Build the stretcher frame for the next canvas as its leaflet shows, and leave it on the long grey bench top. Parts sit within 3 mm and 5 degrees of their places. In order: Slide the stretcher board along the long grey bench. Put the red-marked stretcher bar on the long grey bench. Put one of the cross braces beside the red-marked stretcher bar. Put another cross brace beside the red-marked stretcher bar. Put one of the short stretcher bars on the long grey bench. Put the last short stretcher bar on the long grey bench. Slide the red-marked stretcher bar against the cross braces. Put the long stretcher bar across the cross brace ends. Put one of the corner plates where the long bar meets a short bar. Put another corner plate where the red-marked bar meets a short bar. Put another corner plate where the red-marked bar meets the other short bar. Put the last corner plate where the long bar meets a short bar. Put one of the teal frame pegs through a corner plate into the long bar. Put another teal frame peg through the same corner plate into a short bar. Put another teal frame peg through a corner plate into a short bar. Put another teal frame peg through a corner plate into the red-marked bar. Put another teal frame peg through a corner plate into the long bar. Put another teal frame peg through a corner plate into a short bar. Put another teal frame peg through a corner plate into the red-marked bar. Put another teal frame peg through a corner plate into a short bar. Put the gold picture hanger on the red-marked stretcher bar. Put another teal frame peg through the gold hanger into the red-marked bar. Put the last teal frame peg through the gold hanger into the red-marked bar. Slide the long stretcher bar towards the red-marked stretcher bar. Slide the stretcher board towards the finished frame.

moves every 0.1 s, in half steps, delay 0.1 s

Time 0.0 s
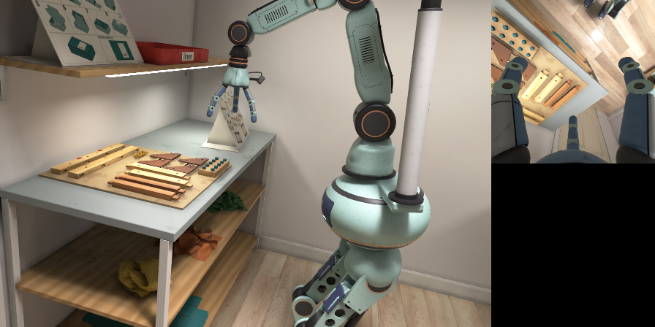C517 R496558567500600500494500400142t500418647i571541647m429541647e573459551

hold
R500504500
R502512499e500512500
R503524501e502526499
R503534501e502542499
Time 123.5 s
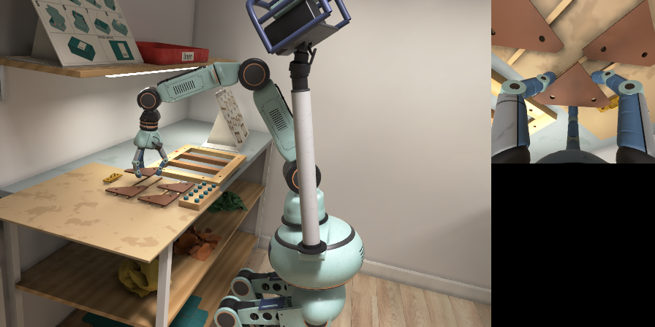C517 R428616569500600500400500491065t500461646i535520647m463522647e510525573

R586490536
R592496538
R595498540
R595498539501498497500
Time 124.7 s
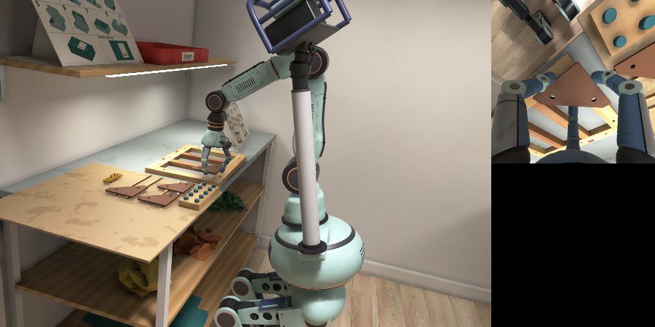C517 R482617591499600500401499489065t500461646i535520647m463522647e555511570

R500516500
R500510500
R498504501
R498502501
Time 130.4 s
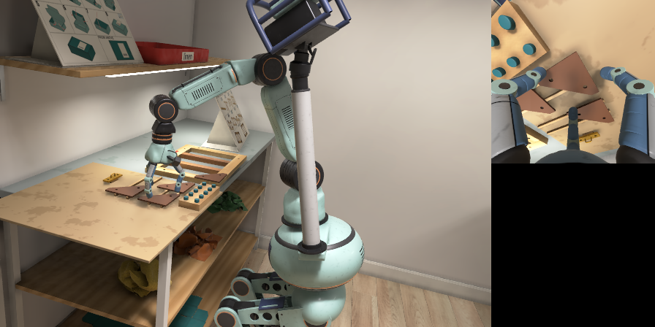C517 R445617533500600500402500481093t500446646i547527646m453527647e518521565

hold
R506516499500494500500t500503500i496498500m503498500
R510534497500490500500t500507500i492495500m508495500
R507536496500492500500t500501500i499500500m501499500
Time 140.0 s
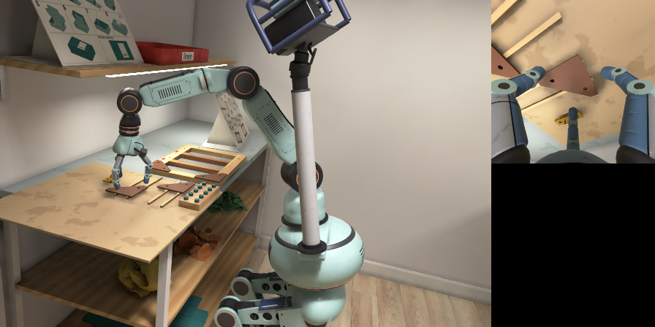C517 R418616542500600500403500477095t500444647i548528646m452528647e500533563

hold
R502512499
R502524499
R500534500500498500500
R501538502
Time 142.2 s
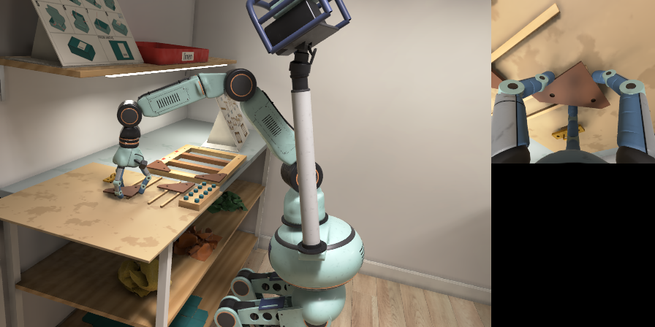C517 R418625542500600500403500476066t500460646i536520646m463521647e498535562

R500468500
R502462508500506500500
R504460525500516500500
R510468549500530500500
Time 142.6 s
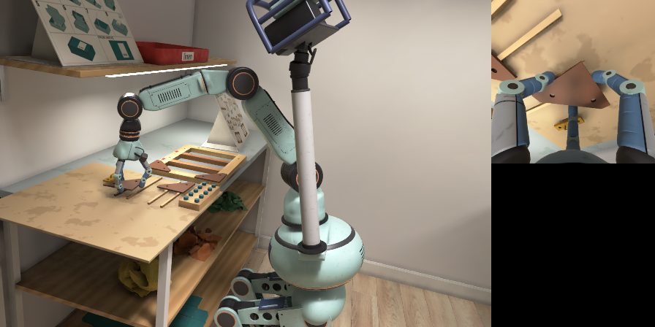C517 R419618543500600500403500478067t500460646i536520646m463521646e500533563

R515478576500544500500
R519488594500556500500
R521496602500562500500
R523500605502564499500
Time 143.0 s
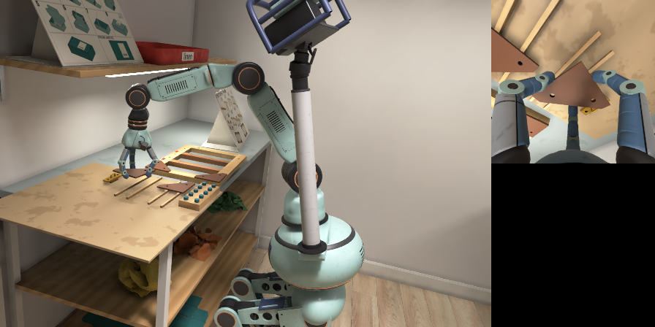C517 R422613558500600500400500509067t500460646i536520646m463521646e505529569

R521500606502564499500
R521498606500564500500
R521500606500564500500
R523500605502564499500
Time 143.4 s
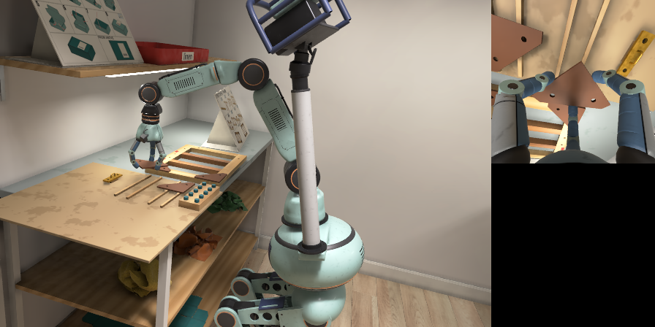C517 R427613581500600499416500555067t500460646i536520646m463521646e510526576

R523500605502564499500
R521500606502564499500t500504500i493498499m507496499
R521500606502564499500
R521500606502566499500
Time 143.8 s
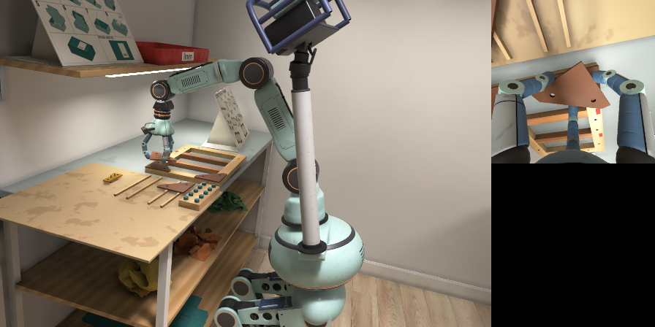C517 R431613601500600500447500585067t500460646i536520646m463521646e511525582

R523500605502564499500
R522500608500564500500
R521500606500564500500
R521502606502564499500
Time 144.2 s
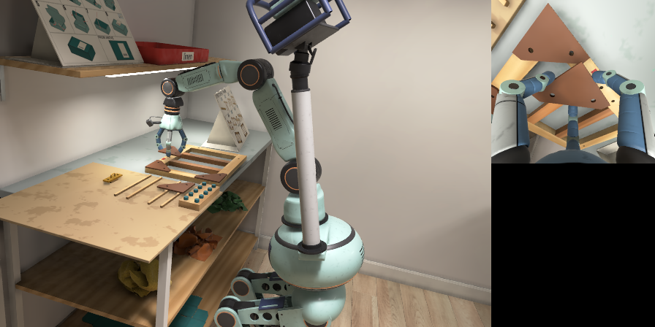C517 R437613627500600499499501600067t500460647i536521646m463521647e511528589

R521500606502564499500
R523500605502564499500
R523500605502564499500
R521502606502564499500
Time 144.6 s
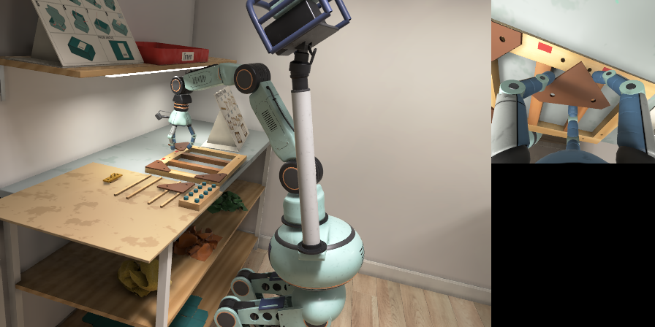C517 R442613650500600499547501588067t500460647i536521646m463521647e508532599

R520502604502564499500
R522502603502562499500
R522506599503560501500
R517514586501552502500
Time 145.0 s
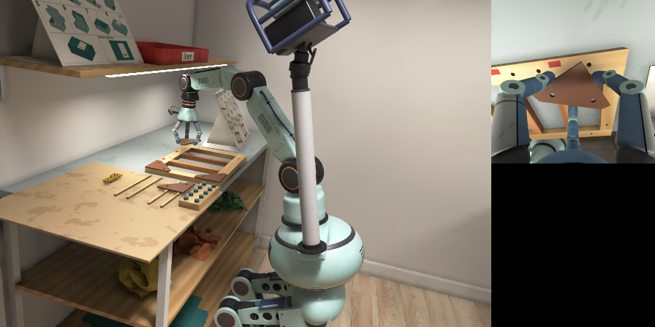C517 R447613673500600500583500556067t500460647i536521646m463521647e506541612

R513522563500540500500
R508524537502524499500
R503522514
R501518502
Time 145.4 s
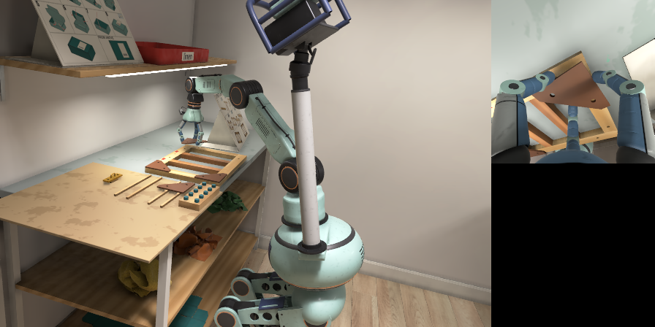C517 R450617688500600500596500528067t500460647i536521646m463521647e505550621

R500512500
R500506500
hold
hold
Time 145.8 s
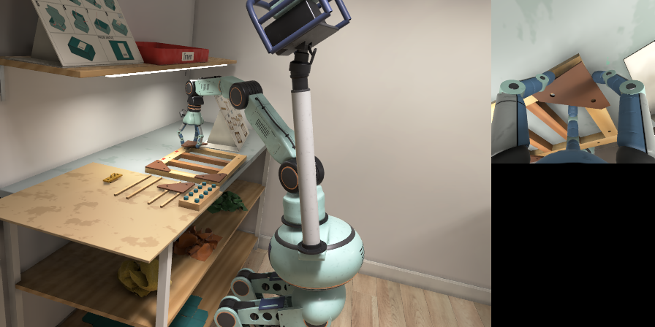C517 R450620688500600500596500528067t500460647i536521646m463521647e505550622

hold
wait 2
R495506498500508500500
R489514497500514500500
R489516497500512500500
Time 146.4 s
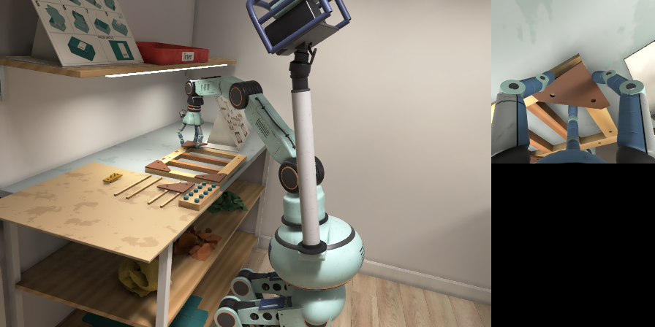C517 R450621688500600500597500526067t500460647i536521646m463521647e505550621

R495514498500510500500
R497512499
R500508500
R500504500
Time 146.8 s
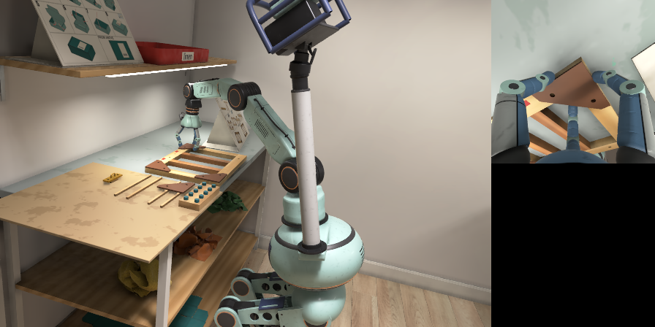C517 R448624688500600500598500518067t500460647i536521646m463521647e504552622

hold
hold
R500502500500502500500
R501502502500504500500
hold
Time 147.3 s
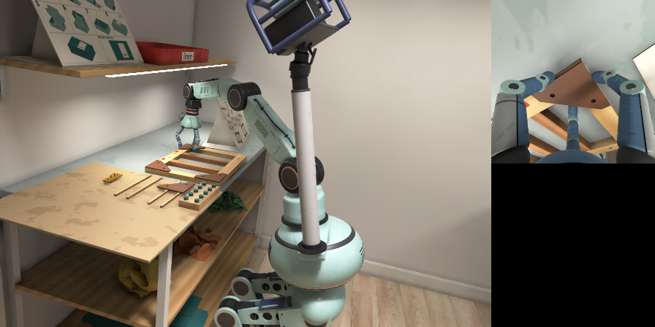C517 R448624688500600500598500518066t500460647i536521646m463521647e504552622

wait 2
Rt500502500i497499500m504498500
Rt500501500i499500500m500500501
Rt500498500i502501500m498501500
Rt500496500i504502500m497502500
Rt500488500i509505500m491505499
